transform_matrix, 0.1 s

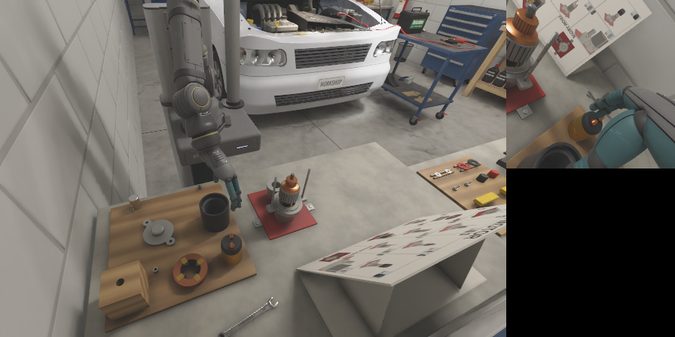R 428 -18 960, 0 0 -100, 97 23 0, 81, tips 13 -10 103, 18 87 105, 3 88 106. Base. Camera 799 -112 1379, -68 30 -67, 37 93 4
matrix: -0.232 0.973 -0.002 0.428 0.973 0.232 -0.001 -0.018 -0.001 -0.002 -1.000 0.960; gripper: 0.081; thumb: 0.013 -0.010 0.103; index: 0.018 0.087 0.105; middle: 0.003 0.088 0.106
base: 0.000 0.000 0.000

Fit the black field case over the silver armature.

matrix: -0.286 0.958 0.002 0.410 0.958 0.286 0.000 -0.043 -0.001 0.002 -1.000 0.934; thumb: 0.013 -0.009 0.103
base: 0.000 0.000 0.001
